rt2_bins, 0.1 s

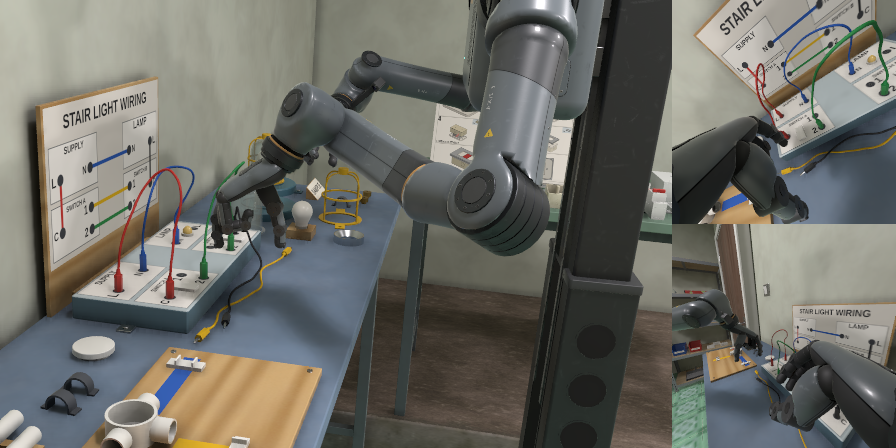R 371 -154 1063, -21 67 -71, 82 52 25, 27, tips 17 25 124, 25 69 125, 6 68 125, -13 40 67. L 438 160 991, -10 -1 -99, -99 -13 10, 53, tips 17 1 124, 28 -94 125, 6 -44 75, -13 -40 67. Base. Camera 194 1232 1366, 10 -95 -30, -99 -12 6

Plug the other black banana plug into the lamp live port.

0 128 134 132 126 116 135 184 128 128 128 128 128 128 128 128 128 128 128 128 128 129 114 129 128 129 114 128 128 128 128 128 128 128 128 128 128 128 128 128 128 128
